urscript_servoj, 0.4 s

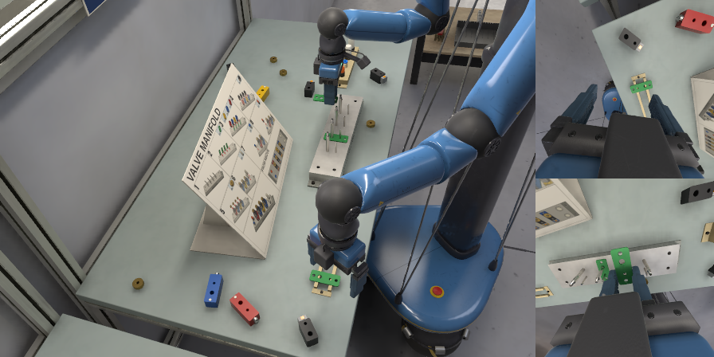R joints 0 -18 129 -1 -110 42, 312 -219 133, 1 -1 -100, -67 -74 0, 28. L joints 7 28 74 0 -102 11, 597 277 140, 0 0 -100, 30 -96 0, 94. Torso joints 831. Base. Camera 866 688 953, -24 -64 -73, -90 43 -9
servoj([0.0058, -0.3222, 2.2542, -0.0092, -1.9268, 0.7250]) # right
rq_move(180) # right
servoj([0.1177, 0.4878, 1.2981, 0.0012, -1.7875, 0.1837]) # left
rq_move(0) # left
set_torso([0.831])
set_base([0.000, 0.000, 0.0000])

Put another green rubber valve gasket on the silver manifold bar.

servoj([-0.1540, -0.4003, 2.2800, -0.0006, -1.8782, 0.9117]) # right
rq_move(255) # right
servoj([0.1177, 0.4888, 1.2957, 0.0014, -1.7861, 0.1837]) # left
set_base([0.000, 0.000, 0.0002])
